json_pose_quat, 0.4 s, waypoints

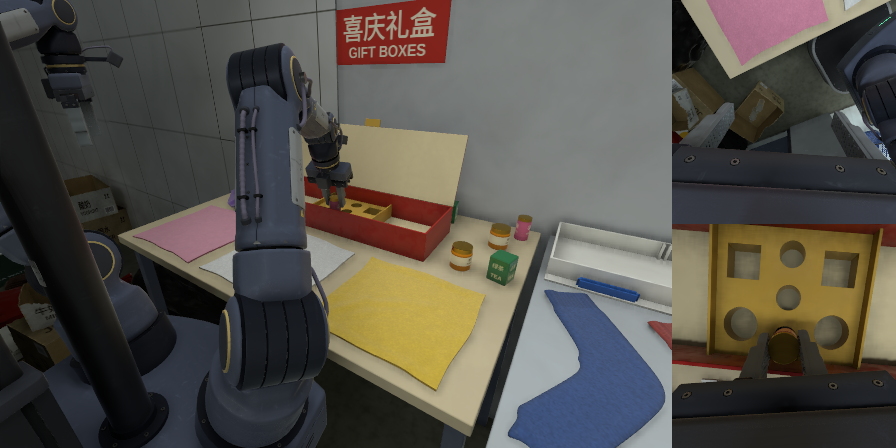R 595 -31 83, 34 0 -94, -1 -100 -1, 31. L 251 381 304, 0 0 -100, -64 -77 0, 110. Base. Camera -185 -408 433, 81 39 -44, 42 -91 -3
{"right": {"position": [0.595, -0.031, 0.083], "rotation": [0.002, -0.985, 0.004, -0.171], "gripper": 0.031}, "left": {"position": [0.251, 0.381, 0.304], "rotation": [0.002, 0.940, -0.341, 0.001], "gripper": 0.110}, "base": [0.000, 0.000, 0.000]}

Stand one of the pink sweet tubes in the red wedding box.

{"right": {"position": [0.595, -0.031, 0.078], "gripper": 0.023}}
